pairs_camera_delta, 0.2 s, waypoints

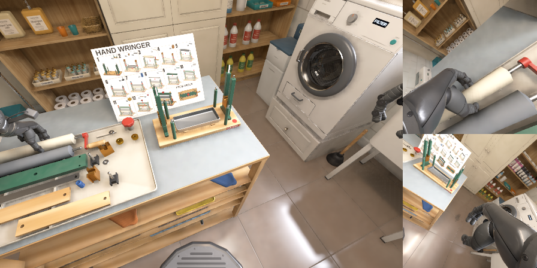R 396 -21 376, 0 63 77, -34 -73 60, 32, tips 15 23 124, 23 70 125, 6 71 126, -10 40 66, -22 39 60. L -610 42 697, 7 76 65, 37 58 -72, 41, tips 15 -18 125, 24 -74 126, 7 -74 126, -10 -40 66, -21 -39 60. Base. Head 0 50. Camera 1439, 0 -64 -77

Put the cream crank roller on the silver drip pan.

R: position x=+0 y=+0 z=+0 rotation rx=+0.2 ry=-0.1 rz=+0.2 grip=+1 thumb thumb_x=+0 thumb_y=+0 thumb_z=+0 middle middle_x=+0 middle_y=+0 middle_z=+0 ring ring_x=+0 ring_y=+0 ring_z=-1 little little_x=+0 little_y=+0 little_z=+0 | L: position x=+0 y=+0 z=+0 rotation rx=-0.4 ry=+0.3 rz=+0.3 grip=-17 thumb thumb_x=+1 thumb_y=-18 thumb_z=-4 index index_x=-1 index_y=+8 index_z=-2 middle middle_x=+0 middle_y=+7 middle_z=-3 ring ring_x=+0 ring_y=+0 ring_z=-2 little little_x=+0 little_y=+0 little_z=-2 | base forward=+0 left=+0 turn_left=+0.0 | head pan=+0.2 tilt=-0.6
